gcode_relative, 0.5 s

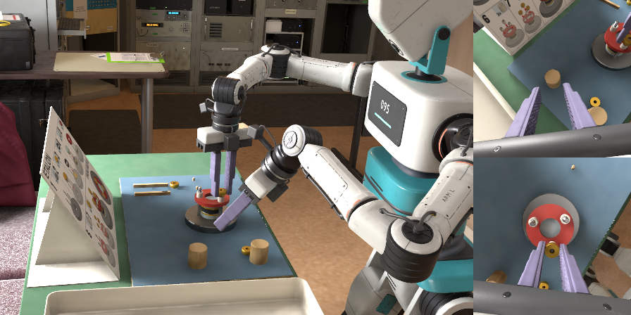R 492 -113 114, 0 0 -100, -94 -35 0, 25. L 508 105 151, 47 -33 -82, -57 -82 0, 41. Base. Camera 690 1236 766, -16 -91 -38, -99 14 7

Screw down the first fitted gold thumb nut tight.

T1 G91 G1 X0.0 Y0.1 Z-0.3 A0.0 B0.0 C-30.1 S34.9
